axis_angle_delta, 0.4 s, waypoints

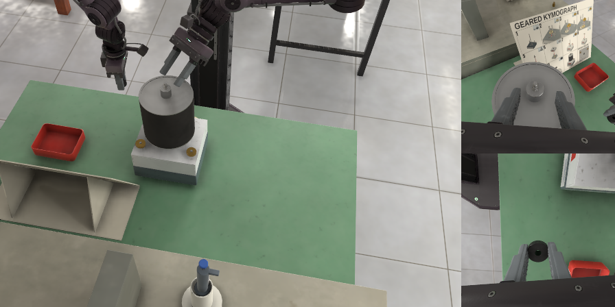R 363 -192 936, -1 1 -100, 99 17 -1, 27. L 475 13 1113, 62 -45 -65, -58 -81 0, 50. Base. Camera 1376 308 2025, -59 -8 -80, -18 98 4

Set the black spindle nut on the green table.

right position: -4.3 -6.0 -10.0; rotation: -0.02 -0.01 -1.00 12.2; gripper: 1.6
left position: 0.3 -0.2 -0.2; rotation: -0.03 0.01 -1.00 0.3
base: 0.0 0.0 0.0
